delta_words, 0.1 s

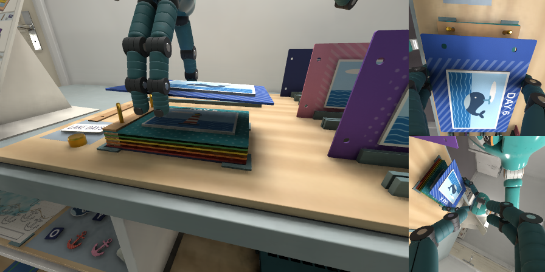R 165 -107 268, -86 32 -41, -12 -89 -44, 28, tips 0 -23 145, 12 22 147, -12 22 147. L -38 39 236, 0 100 0, 24 0 97, 123, tips 0 73 146, 12 -68 147, -12 -68 147. Base. Head 13 25. Camera 897, 0 42 91, 100 0 0

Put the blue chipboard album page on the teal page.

R right 0 tipaway 0 open 1t500499500i500500500m500500500 L right 0 tipaway 0 close 15t500490503i500509503m500508502 B500500500
